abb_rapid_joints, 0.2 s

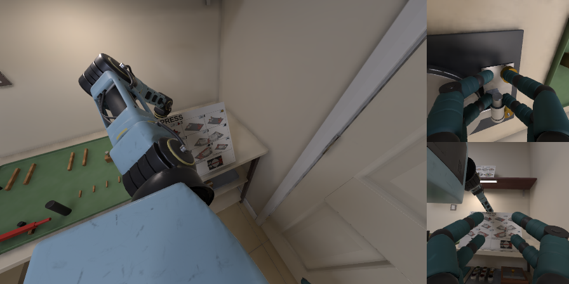R joints 54 52 -120 107 27 73 96, 244 -41 970, -7 86 50, 100 5 6, 36, tips 19 -26 131, 19 26 131, -19 26 131, -19 -27 131. L joints 36 114 -92 78 -73 58 143, 70 722 869, -35 10 -93, -94 -4 34, 11, tips 19 14 131, 19 -14 131, -19 -14 129, -19 12 129. Torso joints 711. Base. Head 63 46. Camera 88 74 1413, 32 62 -72, 89 -45 0
T_ROB_R: MoveAbsJ [53.7,52.5,-119.9,107.1,27.2,73.2,96.1], vmax, fine, tool0;
T_ROB_R: g_MoveTo 36.3;
T_ROB_R: Set_thumb [18.7,-26.3,131.1];
T_ROB_R: Set_index [18.6,26.3,130.8];
T_ROB_R: Set_middle [-18.6,26.5,130.8];
T_ROB_R: Set_ring [-18.6,-27.1,130.8];
T_ROB_L: MoveAbsJ [36.1,113.6,-92.1,77.8,-73.0,57.7,143.4], vmax, fine, tool0;
T_ROB_L: g_MoveTo 11.5;
T_ROB_L: Set_thumb [18.7,14.1,130.9];
T_ROB_L: Set_index [18.6,-13.6,130.9];
T_ROB_L: Set_middle [-18.6,-14.1,128.6];
T_ROB_L: Set_ring [-18.6,12.4,128.8];
Set_torso [711.4];
Set_base [0.0,0.0,0.0];
Set_head [63.1,45.7];

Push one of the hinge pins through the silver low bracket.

T_ROB_R: g_MoveTo 36.7;
T_ROB_R: Set_thumb [18.7,-26.2,131.1];
T_ROB_R: Set_index [18.6,26.3,130.7];
T_ROB_R: Set_middle [-18.6,26.4,130.9];
T_ROB_R: Set_ring [-18.6,-27.2,130.8];
T_ROB_L: MoveAbsJ [36.1,113.8,-92.0,77.9,-73.1,57.8,143.4], vmax, fine, tool0;
T_ROB_L: g_MoveTo 11.8;
T_ROB_L: Set_index [18.6,-14.4,130.9];
T_ROB_L: Set_middle [-18.6,-13.1,128.6];
T_ROB_L: Set_ring [-18.6,11.4,128.8];
Set_base [-0.1,0.1,0.0];
